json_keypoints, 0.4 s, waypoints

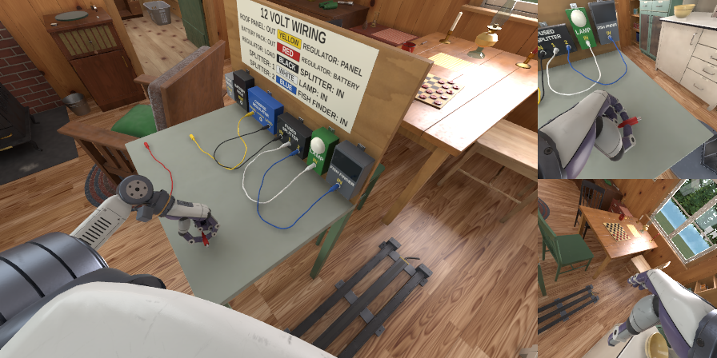R 428 -489 560, 0 0 -100, 100 0 0, 96, tips 15 -12 123, 21 106 124, 4 106 125, -13 107 122, -28 104 102. L 290 298 34, -32 -39 -86, -79 62 2, 1, tips 17 -35 105, 18 -57 108, 7 -45 63, -10 -42 56, -22 -42 51. Base. Head 24 50. Camera 120 31 620, 58 26 -77, 41 -91 0
{"right": {"points": [428.2, -488.7, 679.7, 370.2, -488.7, 559.7, 486.2, -488.8, 559.7], "thumb": [14.9, -12.0, 123.1], "index": [21.1, 105.6, 124.2], "middle": [3.9, 106.3, 125.3], "ring": [-12.5, 106.7, 121.6], "little": [-28.1, 104.4, 102.2]}, "left": {"points": [328.7, 345.1, 138.0, 281.8, 304.9, 34.6, 298.2, 292.1, 34.3], "thumb": [17.3, -35.2, 105.2], "index": [18.5, -56.9, 107.6], "middle": [6.8, -45.1, 62.5], "ring": [-9.9, -42.2, 55.9], "little": [-21.9, -42.0, 51.0]}, "base": [0.0, 0.0, 0.000], "head": [0.421, 0.877]}

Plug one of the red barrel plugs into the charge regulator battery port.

{"right": {"points": [428.5, -488.6, 679.5, 370.5, -488.5, 559.6, 486.5, -488.6, 559.5]}, "left": {"points": [406.5, 380.3, 161.6, 374.9, 327.7, 58.0, 394.0, 321.9, 57.0], "thumb": [19.7, -42.9, 102.1], "index": [20.6, -47.0, 101.9], "ring": [-10.0, -42.4, 55.8], "little": [-21.2, -41.4, 51.4]}, "head": [0.422, 0.877]}
